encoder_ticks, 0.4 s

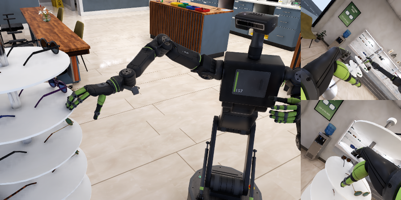R joints -39 132 11 66 -140 25 -79, 647 -634 1200, 54 -40 -75, 60 -45 67, 96, tips 15 -12 123, 21 106 124, 4 107 125, -12 106 122, -28 104 102. L joints 33 14 -2 128 69 -67 72, 431 42 1222, -8 -100 0, -99 8 -12, 96, tips 15 12 123, 21 -106 124, 4 -106 125, -13 -107 122, -28 -104 102. Torso joints 424. Camera 1325 -185 1685, -84 -24 -49, -27 96 0
1606,3552,2168,2799,452,2332,1154,96,15,-12,123,21,106,124,4,107,125,-12,106,122,-28,104,102,2418,2202,2022,3503,2831,1291,2863,96,15,12,123,21,-106,124,4,-106,125,-13,-107,122,-28,-104,102,424

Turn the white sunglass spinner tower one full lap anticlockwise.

1800,3472,2033,2914,475,2347,1078,88,15,-12,123,20,102,125,3,100,127,-12,106,121,-28,104,102,2419,2202,2021,3501,2829,1291,2863,96,15,12,123,21,-106,124,4,-106,125,-13,-107,122,-28,-104,102,424
